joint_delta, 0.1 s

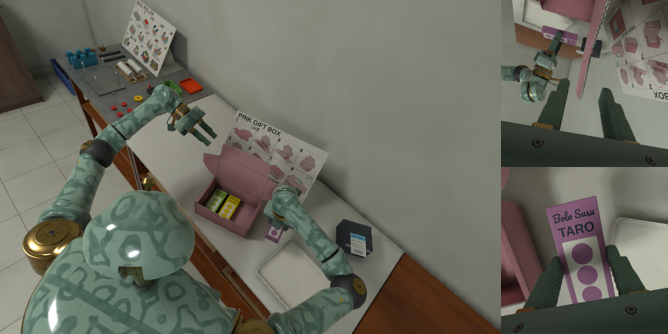R joints 86 42 -72 109 112 -125 108, 524 -205 125, 19 -9 -98, -5 -100 9, 51. L joints 90 34 -56 59 158 -101 145, 631 145 284, -4 -89 -44, 100 -3 -2, 36. Torso joints 245. Base. Camera 9 -158 981, 63 13 -76, 39 -90 17

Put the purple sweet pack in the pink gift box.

R518379474429492485544497 L498499500499500500498500 T501
